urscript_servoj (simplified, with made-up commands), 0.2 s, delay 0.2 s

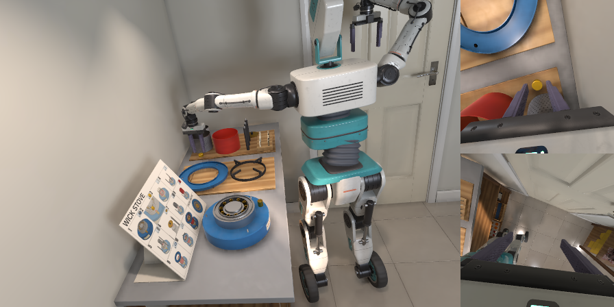R joints -20 136 45 82 -48 108 -155, 405 -339 462, 0 0 -100, 0 -100 0, 128. L joints 94 68 -121 46 111 -71 -46, 431 666 54, 0 0 -100, 34 94 0, 48. Torso joints 398. Base. Camera -1219 514 829, 89 -1 -45, -11 -98 -18
right: servoj([-0.3562, 2.3761, 0.7853, 1.4269, -0.8328, 1.8830, -2.7000])
right: rq_move(0)
left: servoj([1.6359, 1.1902, -2.1131, 0.8021, 1.9362, -1.2475, -0.8044])
left: rq_move(159)
set_torso([0.398])
set_base([0.000, 0.000, 0.0000])

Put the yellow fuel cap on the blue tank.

left: servoj([1.6152, 1.1743, -2.1079, 0.7889, 1.9467, -1.2375, -0.8031])
set_base([0.000, 0.000, -0.0001])
